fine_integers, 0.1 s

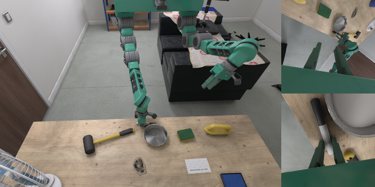R 656 -132 2, 0 0 -100, 100 -6 0, 23. L 648 204 331, 5 -48 -88, 30 -83 47, 40. Base. Camera 1216 -149 908, -68 1 -73, 3 100 -1
65616,-13246,162,-22891,-21491,23,2268,64777,20398,33095,26112,4149,-421,4010,0,0,0

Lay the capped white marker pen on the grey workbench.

65599,-13225,189,-22883,-21496,1,3068,64781,20397,33096,26112,4149,-421,4010,1,0,0
